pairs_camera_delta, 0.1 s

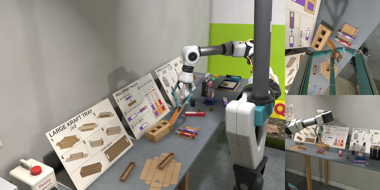R 205 62 1448, -16 93 33, 78 33 -53, 19, tips 0 -6 199, 17 9 199, -20 11 199. Base. Camera 1621, -5 -92 -39

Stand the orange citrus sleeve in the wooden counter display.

position x=-55 y=+0 z=+12 rotation rx=-7.1 ry=+1.6 rz=-5.6 grip=-15 thumb thumb_x=+0 thumb_y=+4 thumb_z=-1 index index_x=-8 index_y=-4 index_z=-2 middle middle_x=+8 middle_y=-4 middle_z=-2 | base forward=+0 left=+0 turn_left=+0.0
